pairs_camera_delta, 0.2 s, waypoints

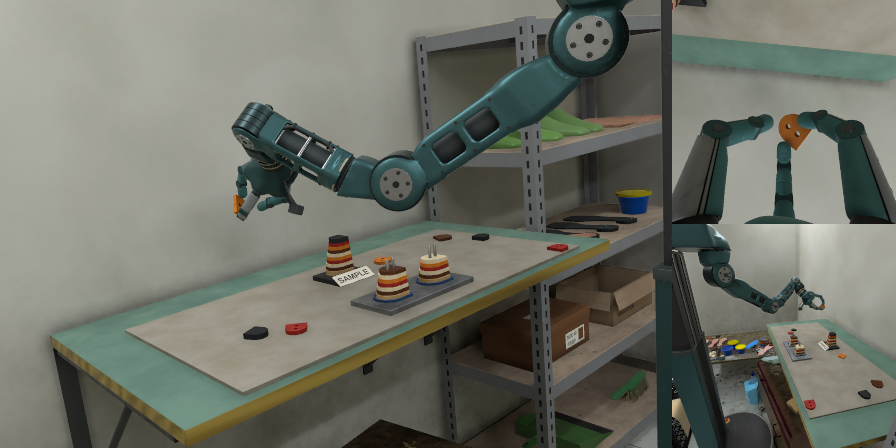R -172 -41 1300, -43 50 75, -90 -15 -41, 36, tips 0 -23 151, 24 14 152, -24 14 152. Base. Camera 409, -11 -97 -20

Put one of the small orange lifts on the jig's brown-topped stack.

position x=+13 y=-1 z=-5 rotation rx=-9.0 ry=-1.2 rz=+19.7 grip=-15 index index_x=-6 index_y=-3 index_z=-2 middle middle_x=+6 middle_y=-3 middle_z=-2 | base forward=+0 left=+0 turn_left=+0.0
